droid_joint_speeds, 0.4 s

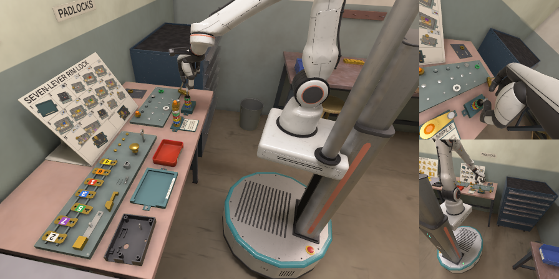R joints -10 2 122 -61 49 76, 579 -4 957, 1 0 -100, 70 -72 1, 17, tips 24 40 155, 24 94 157, 9 62 105, -14 57 94, -31 55 84. Torso joints 476. Base. Camera 148 850 1443, 26 -72 -65, -93 -36 3

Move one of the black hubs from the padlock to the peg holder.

[0.01, 0.12, 0.11, -0.15, -0.19, 0.31, 0.88, 0.000, 0.000, 0.000, 0.000, 0.000, 0.000, 0.000, 0.000, 0.000, 0.000, 0.000, 0.000, 0.000, 0.000, 0.000, 0.000, 0.000, 0.000, 0.000]
